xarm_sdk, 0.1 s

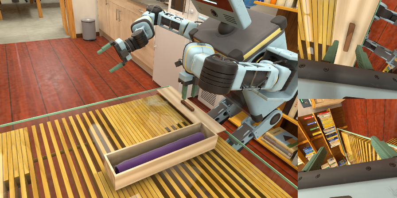R 620 -264 172, 88 9 -47, -47 -5 -88, 110. L 298 16 81, 0 1 -100, -99 -13 0, 43. Base. Camera 835 773 617, -34 -78 -53, -93 37 5
right.set_servo_cartesian([619.6, -264.4, 171.5, -118.0, -0.2, -83.8])
right.set_gripper_position(850)
left.set_servo_cartesian([298.2, 15.9, 80.7, 179.9, 0.6, -82.5])
left.set_gripper_position(333)
base.move(0.0, 0.0, 0.0)

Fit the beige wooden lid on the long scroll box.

right.set_servo_cartesian([619.8, -264.5, 171.2, -118.0, -0.2, -83.8])
left.set_servo_cartesian([298.2, 15.9, 79.7, 179.9, 0.6, -82.4])
left.set_gripper_position(309)
